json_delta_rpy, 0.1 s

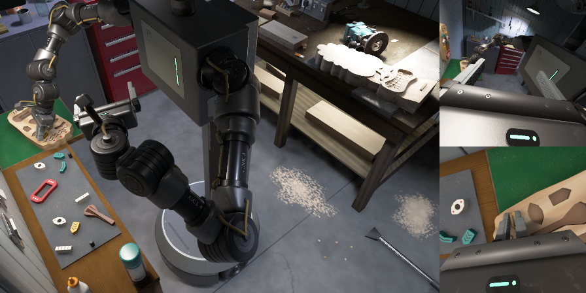R 516 -436 47, 46 1 -89, 2 -100 0, 12. L 358 132 549, -35 -94 -7, -93 34 12, 110. Base. Camera 534 790 1056, -42 -53 -74, -79 61 0

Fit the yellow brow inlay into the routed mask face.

{"right": {"position": {"x": 0.3, "y": -0.4, "z": 1.5}, "grip": 0.24}}
